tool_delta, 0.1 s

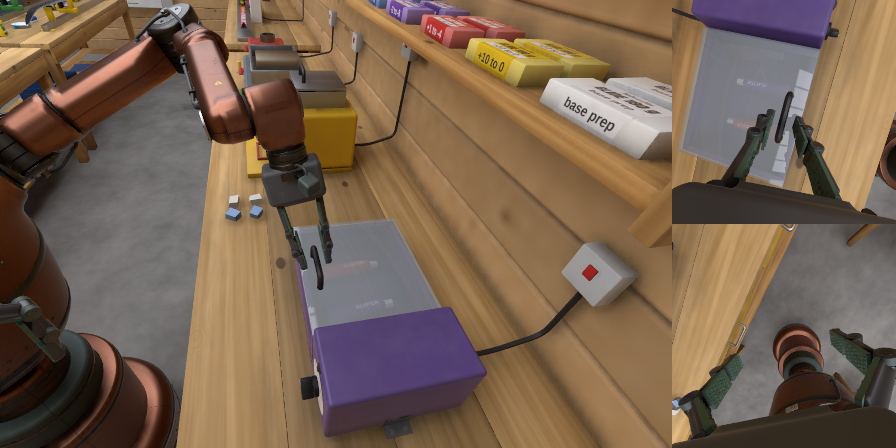R -336 379 118, 0 100 0, -54 0 -84, 138. L -11 451 422, 25 95 -21, -95 20 -22, 34. Camera 1471, 4 66 75, 100 -7 0

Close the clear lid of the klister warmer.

R500500500 L504506450500500500538
